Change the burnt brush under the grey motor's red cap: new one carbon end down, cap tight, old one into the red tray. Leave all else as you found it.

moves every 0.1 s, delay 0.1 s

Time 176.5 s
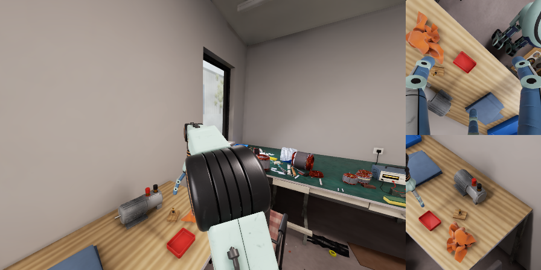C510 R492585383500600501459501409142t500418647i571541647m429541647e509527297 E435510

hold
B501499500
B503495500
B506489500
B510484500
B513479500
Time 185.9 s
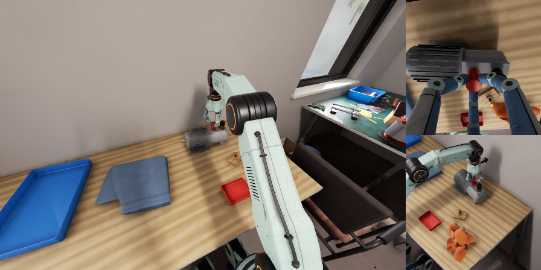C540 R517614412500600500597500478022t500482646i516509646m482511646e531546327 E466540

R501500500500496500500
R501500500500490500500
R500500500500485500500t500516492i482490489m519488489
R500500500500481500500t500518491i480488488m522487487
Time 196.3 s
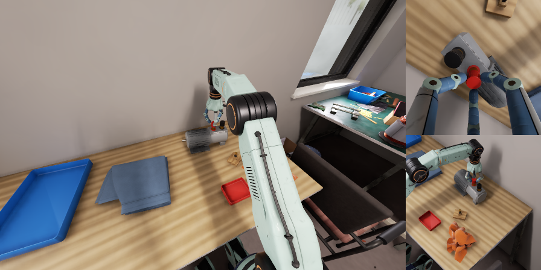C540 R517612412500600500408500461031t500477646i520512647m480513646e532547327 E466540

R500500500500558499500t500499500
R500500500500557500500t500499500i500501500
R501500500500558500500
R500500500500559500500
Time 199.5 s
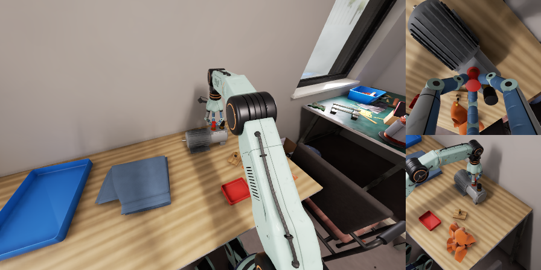C540 R517613412500600500579500562021t500482646i515509646m482509646e531546327 E466540

R500499500500442501500
R501499501500442501500
R501499501500441500500
R500499501500443500500m519492490
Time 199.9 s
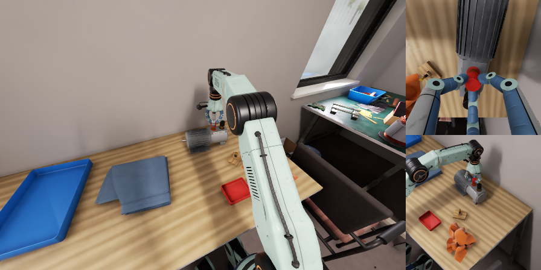C540 R517613412500600500502500600021t500481646i516508646m483509646e532546327 E466540

R500499501500442500500
R500499501500442500500
R500499501500442501500
R500499501500442501500
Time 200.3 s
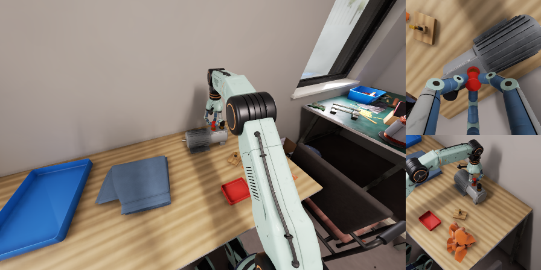C540 R517613412500600499417500556021t500481646i516508646m483509646e531547327 E466540

R500499501501441500500
R500499501501442500500
R500499501500442501500
R500499501500442501500
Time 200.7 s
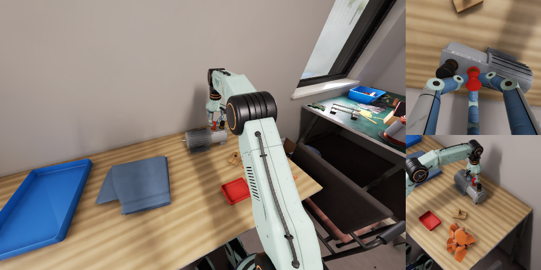C540 R517613412500600500402500481021t500482646i517508646m484509646e531546327 E466540

R499499501500443500500
R499499501500442500500
R499499501500441501500
R499499500501447501500
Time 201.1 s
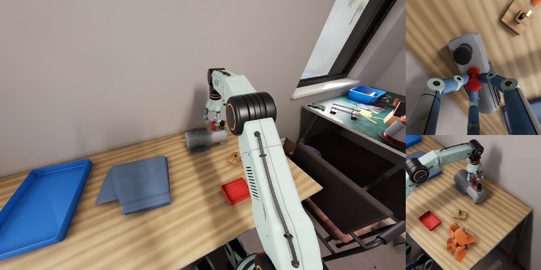C540 R517613412500600499452500412021t500482646i517509647m484510646e531547327 E466540

R499499500501466500500
R499499500500488500500
hold
hold
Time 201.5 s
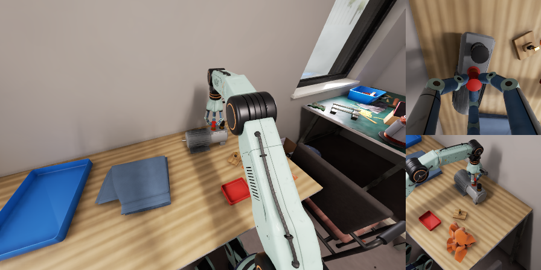C540 R517613412500600500491500400021t500482646i517509647m484510646e531546327 E466540

R500499500500502500500t500511494i485492492m513493493
R500498500500504500500t500504498i495497498m505497498
R499498500500504500500t500499500i501501500m499500500
R499498500500508500500t500497500i503502500m497501500
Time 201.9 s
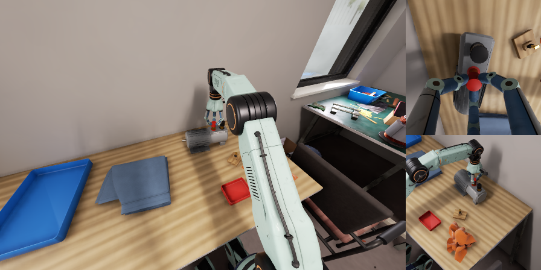C540 R517613412500600500488500401023t500482646i518509647m483511646e531546327 E466540

R500498500500526500500t500496500i503502500m496502500
R500499500500546500500
R500500500500554500500m499501500
R500500500500556500500t500498500i501501500
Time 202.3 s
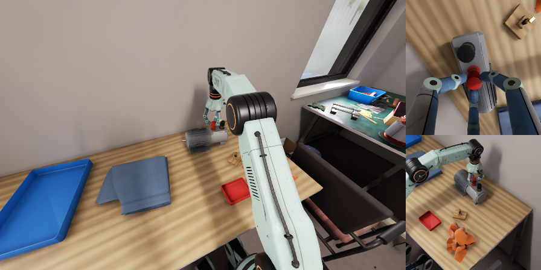C540 R517612412500600500443500418031t500478646i521511647m480513646e531546327 E466540

R500500500500557500500m500499500
R500500500500555500500
R500500500500556500500m499500500
R500500500499557500500
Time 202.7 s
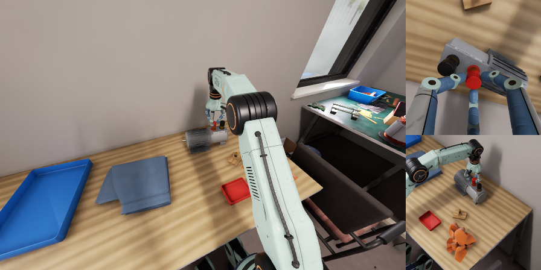C540 R517612412500600500401500490032t500476646i522512647m480512646e532546327 E466540

R500501500499556500500
R501501500500556499500
R500500500500555499500
R500499500500556500500
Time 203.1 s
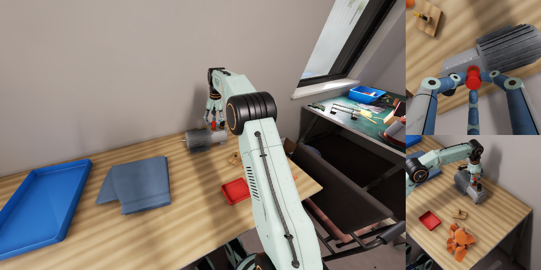C540 R517613412500600500427500568033t500476646i522512647m479512646e531546327 E466540

R500500500500557500500
R500500500500557500500
R500500500500555500500
R500500500500556500500
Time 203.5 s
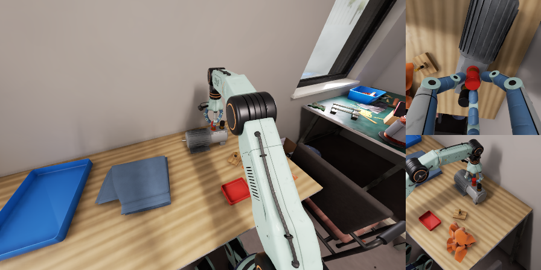C540 R517612412500600500514500599033t500476646i522512647m479512646e531547327 E466540

R500500500500557500500
R500500500500556500500t500504500i494497499m504497500
R500501500500556499500
R500501500500552499500t500504500
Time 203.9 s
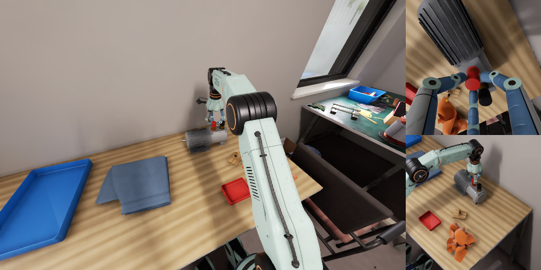C540 R517613412500600500579500562029t500478646i520511647m480512647e532547327 E466540

R500501500500530500500t500499500i496498500m502499500
R500501500500504500500t500502499i497499499m504497498
R500501500500475500500t500508497i490495495m511493495
R500500500500454501500t500511496i487493493m514491493
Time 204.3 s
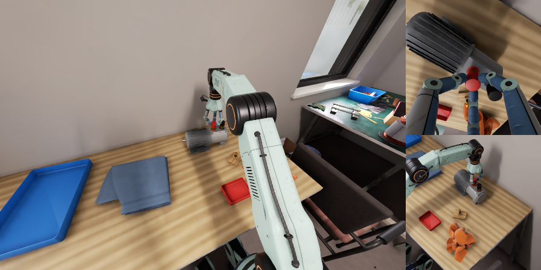C540 R517613412500600500590500544024t500480646i516509646m482510646e531547327 E466540

R500500500500445501500t500511496i487492493m515493493
R500499500500443500500t500511495i486491492m517492492
R500499500500444500500t500513494i484490491m518492491
R500499500500444500500t500514493i483490490m519491490
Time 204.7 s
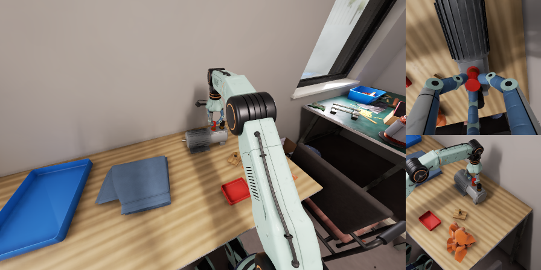C540 R517613412500600500526500596022t500480646i515508646m483509646e531547327 E466540

R500499500500443501500m518491490
R500499500500444501500
R501499500500444500500
R501499501500443500500
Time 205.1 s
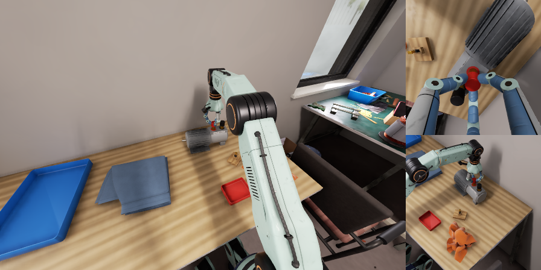C540 R517613412500600500443500582021t500481646i516508646m484509646e531546327 E466540

R500499501500444500500
R501498501500444500500
R501498501500444501500
R500498501500443501500
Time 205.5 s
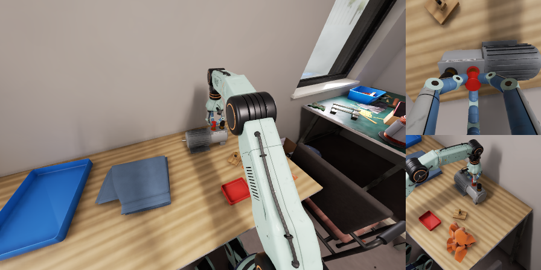C540 R517613412500600499401500511021t500481646i516508646m484510646e532547327 E466540

R500498501501443500500
R500498501501443500500
R500499501500444500500
R500499500500443500500
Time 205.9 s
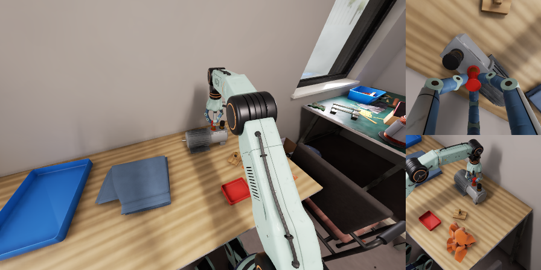C540 R517612412500600500427500432021t500481646i516508646m484510646e531547327 E466540

R500499500500443500500
R500499500500448500500
R500500501500467501500
hold
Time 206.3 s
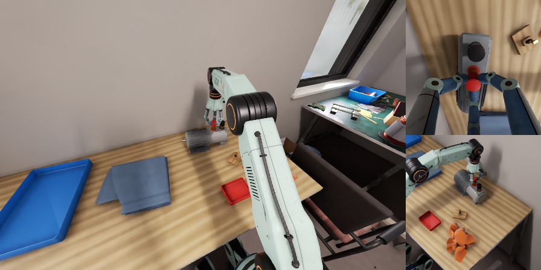C540 R517612412500600500490500400021t500481646i516508646m484510646e532547327 E466540

R500500500500499500500t500511495i484493492m514492493
Rt500509496i487494493m511493494
R499499500
R500494500
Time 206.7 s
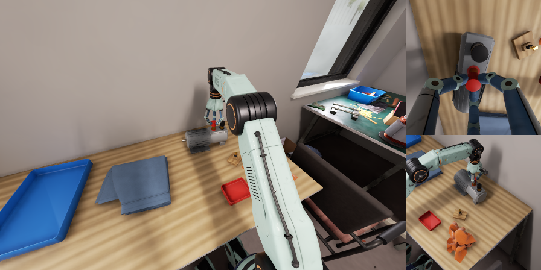C540 R517612412500600500491500400022t500481646i516508646m484511646e531547327 E466540

R500488499i487494494
R500482496
R500478491500502500500
R501481479500505500500
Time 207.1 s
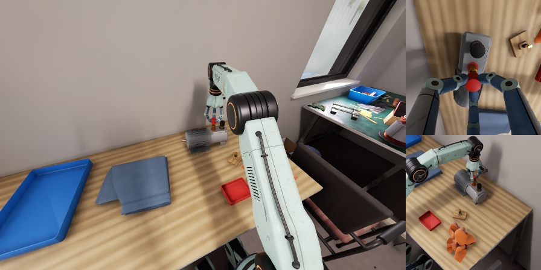C540 R517606411500600500491500400022t500481646i516509646m483510646e532545326 E466540

R502486466500507500500
R502493454500510500500
R502499448500513500500t500510496i486493493m514493493
R502507447499514500500t500512494i484491491m516492491
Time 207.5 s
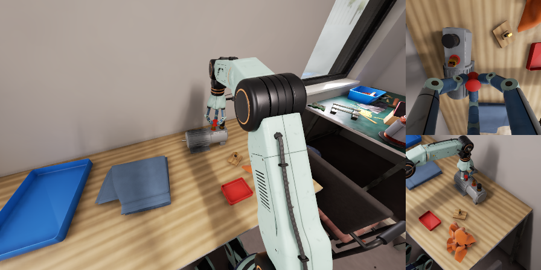C540 R518601395500600501478501403022t500481646i516509646m483510646e532532312 E466540

R502516452499515500500t500513494i482490490m518491490
R501533470499516499500
R500548488499515499500i482491490
R500552498499514500500t500511495i484493492m514492493
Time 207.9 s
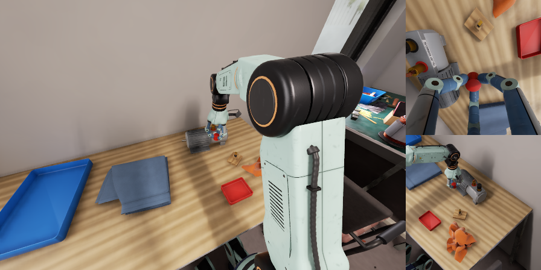C540 R519615378500600500453500412021t500481645i516508646m484511646e533522298 E466540

R500548500500512500500t500512494i482492490m516490491
R500542500500510500500t500513494i482491490m517490491
R500538501500508500500
R500533501500506500500
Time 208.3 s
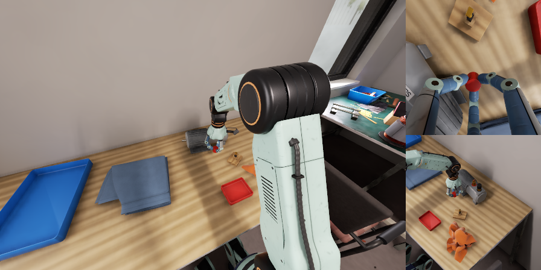C540 R519634377500600500440500420021t500481645i516509646m484511646e532526305 E466540

R500528500500504500500
R500522499t501511495i485492492m515492492
R500518500t501508497i487494494m512493495
R500513501
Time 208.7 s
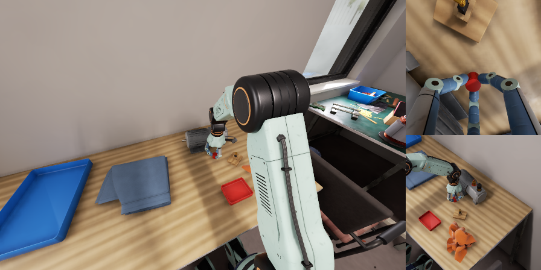C540 R519645377500600499437500422022t500481645i516509646m484511646e530530309 E466540

R500509500m512493494
Rt501509496
hold
hold
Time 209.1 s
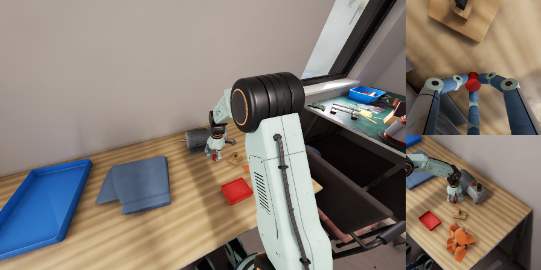C540 R519647377500600500437500422022t500481646i516509646m484510646e530531310 E466540

Rt500507497i490495496m509495496
R500500500500499500500t500502499i497498499m503498499
R500499500t500499500i501500500m499501500
R500498500t500497500i503502500m497502500
R500493500t500495500i504503500m496502500
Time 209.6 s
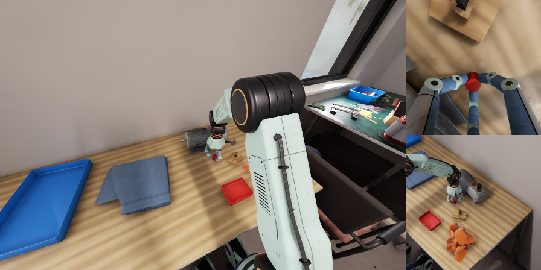C540 R519647377500600500438500422026t500479646i518509646m482512647e530531310 E466540

R500487500
R500479500501504500500i503502500m497501500
R500472500500510500500t500503501i496498500m504497500
R500463500500522500500i496498500m504497500
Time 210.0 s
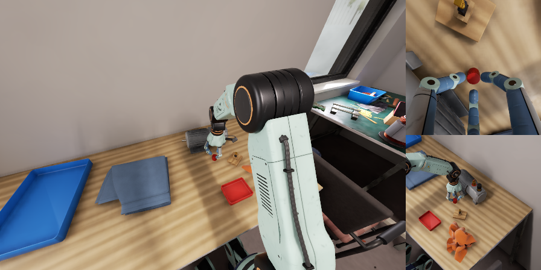C540 R519638377500600500432500427032t500476646i521512646m479513647e531527306 E466540

R500458500500533500500
R500454499500542500500t500502499m502499499
R500453500499548500500t500507497i492496496m508495496
R500456505499550500500t500504499i496498499m504498499
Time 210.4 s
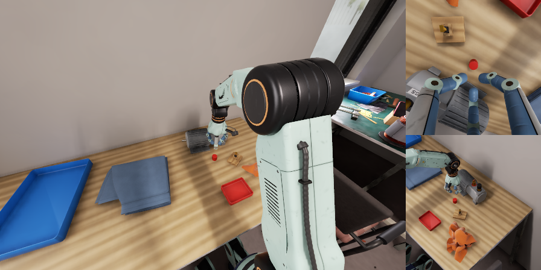C540 R519621377500600501405500470024t500479646i517510646m483510646e533523300 E466540

R500461512499549500500t500507497i491495495m509495496
R499471524499550500500t500510495i488493493m512493493
R498484535500549499500t500498501i504502502m496502502
R498494543500548499500t500494503
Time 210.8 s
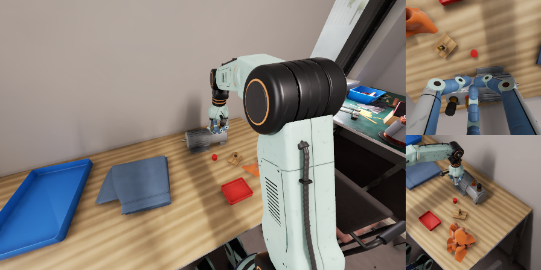C540 R518605385500600500410500544002t500489642i507504641m493504641e533523300 E466540

R499499544500546500500
R499502540500538500500t500497502
R499504535500531500500
R499506529501524500500
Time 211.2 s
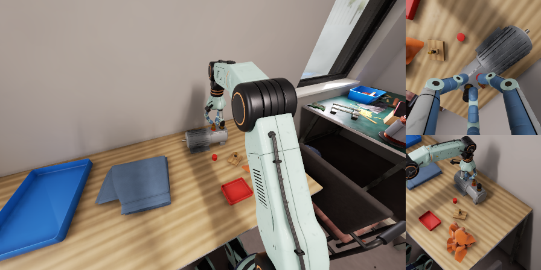C540 R518604403500600499454501589020t500481646i515509646m484509646e532535316 E466540

R499508523501517500500
R500509514501509500500
R500510508
R500506503
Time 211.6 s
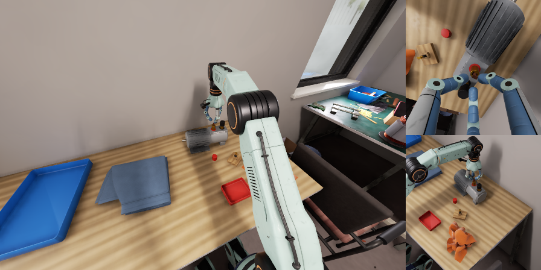C540 R517608411500600500474500597020t500482647i516509646m484509646e532545325 E466540

hold
R500500500500500500500
hold
hold
R500507500
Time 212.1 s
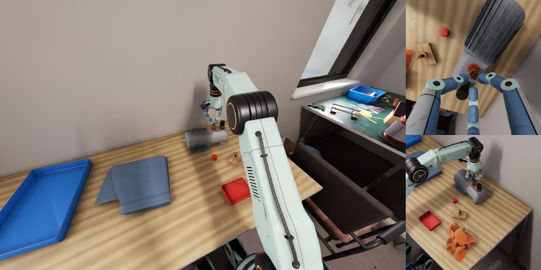C540 R517609412500600500474500597020t500482647i516509646m484509646e532546326 E466540

R500513500
R500513500
R500510500t500505500i496498500m504498500
hold
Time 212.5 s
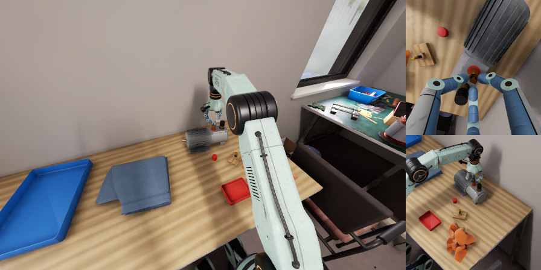C540 R517613412500600500474500597021t500482647i516509646m484509646e532546326 E466540

Rt500505500
R500500500t500505500i496498500m504498500
Rt500505500i496498500m504498500
Rt500505500i496498500m504498500
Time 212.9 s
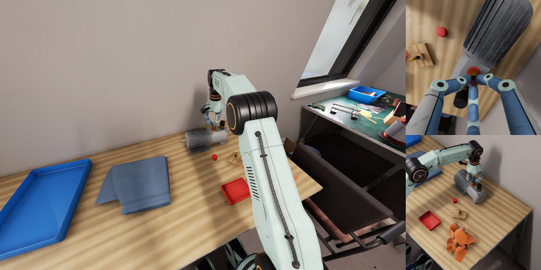C540 R517614412500600500474500597011t500487647i512507646m488507646e531546326 E466540

Rt500501499i499499499m501499499
Rt500504498i495497497m505497497
Rt500505496i493496495m507496495
Rt500506497
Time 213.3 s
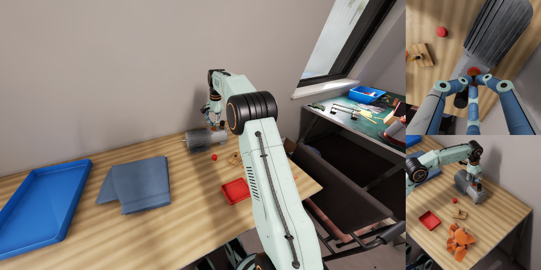C540 R517614412500600500474500597008t500489647i511506647m489506647e531546326 E466540

Ri493497497m507497497
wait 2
R500494500
R500487500
R500479498
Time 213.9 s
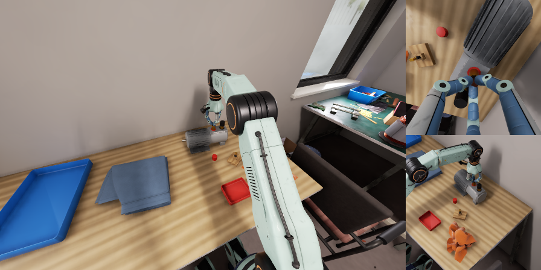C540 R517613412500600500474500597006t500490646i510506646m490506646e531546326 E466540

R502476493499500501500
R506484478499498503500
R511496462499496504500
R514505449498495506500
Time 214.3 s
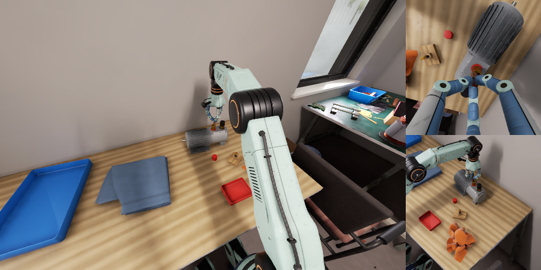C540 R519605407498600499473500596006t500491646i510506646m490506646e533540321 E466540

R515511445497494507500
R516514443496493508500
R516515442496492509500
R516516441497492510500
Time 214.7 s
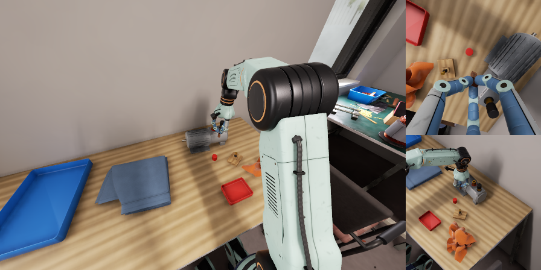C540 R526610380487599495463500593006t500491646i510506646m490506646e538521298 E466540

R516516443497492510500
R516516444497492510500
R515515446497493509500
R514515451497494508500
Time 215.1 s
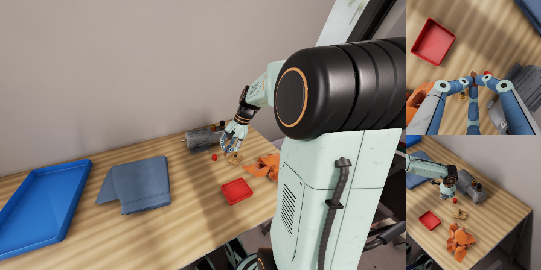C540 R532616357474596491454496589006t500491646i510506646m490506646e539516287 E466540

R513515457498494507500
R511515464499495505500
R509515468499497504500
R506516476499498503500
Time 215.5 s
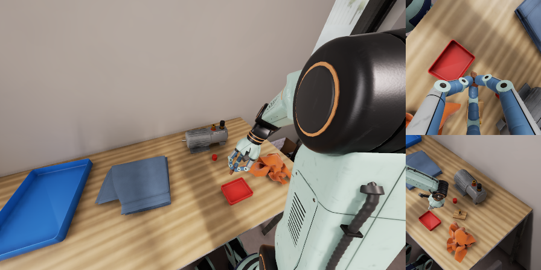C540 R537623337465593486447492585006t500491646i510506646m490506646e540514278 E466540

R504517485499498502500t500504498i492496496m508497496
R503516493
R501513498
R500507500
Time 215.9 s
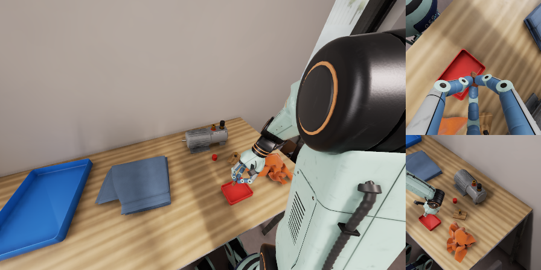C540 R539631329462591485445491583006t500491646i510506646m490506646e541514280 E466540

hold
hold
R502507497
R503514494
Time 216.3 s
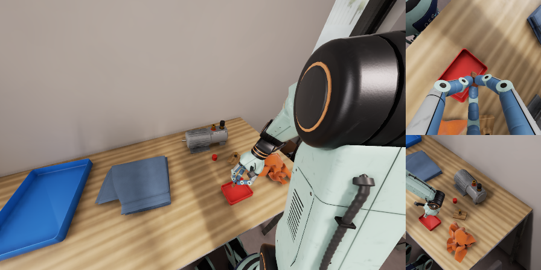C540 R539632329462591484445492583006t500491646i510506646m490506646e541514282 E466540

R502518495
R501519498
R501515500
R500510500
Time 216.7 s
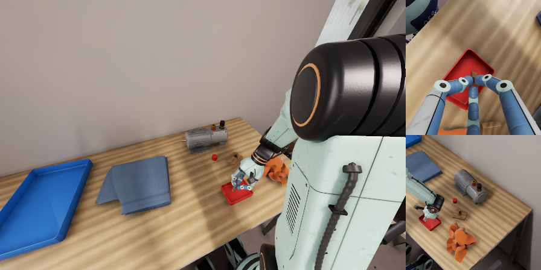C540 R540640328462591484445492583006t500491646i510506646m490506646e543516287 E466540

R500505499
hold
R500500500
hold
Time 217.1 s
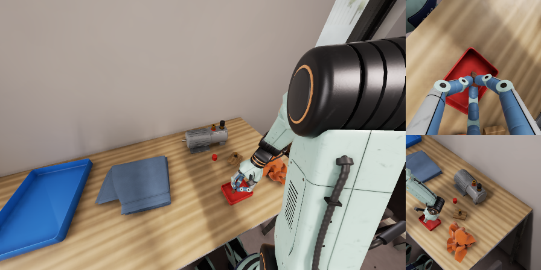C540 R540642327463591484445492583006t500491646i510506646m490506646e543516288 E466540

Rt500502499i494498497m506498497
R500500500500499500500t500501500i498499499m502499499
Rt500499500i501501500m499501500
R500499500500499500500t500497500i503502500m497502500
Rt500495500i504503500m496503500
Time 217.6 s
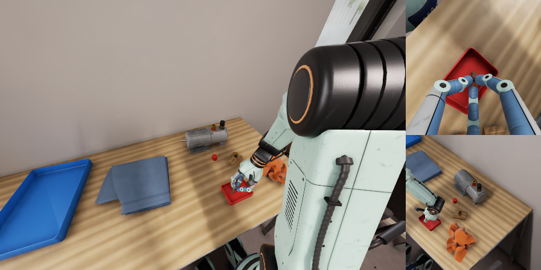C540 R540642327463591484444492583008t500490646i511506647m489506647e543516288 E466540

Rt500490500i508505500m492505500
R501498501i506503500m494503500
R501493501
R500487501
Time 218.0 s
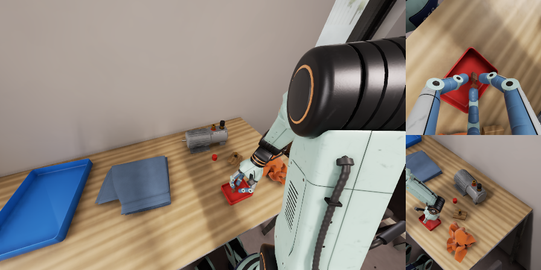C540 R540640328463591484444492582025t500480646i518510646m482510646e542516287 E466540

R501483506501499499500
R502480514502497497500
R503483527504495495500t500503499i496498498m504498498
R504487539506493493500t500502500i498499500m502499500
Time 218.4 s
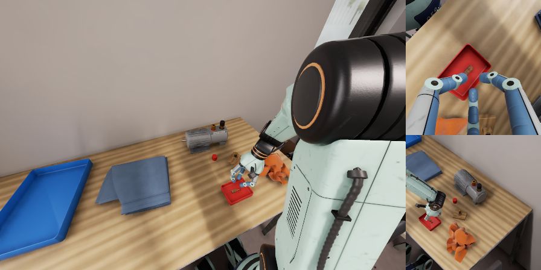C540 R541633333466593485441491580026t500479646i518510646m482510646e541515283 E466540

R505491547507492490500t500502499i496498499m503498499
R505492550508491488500t500504499i495497498m505497498
R505494547508490489500t500501500i499500500m501500500
R505495544507491489500t500503500i497498499m503498499
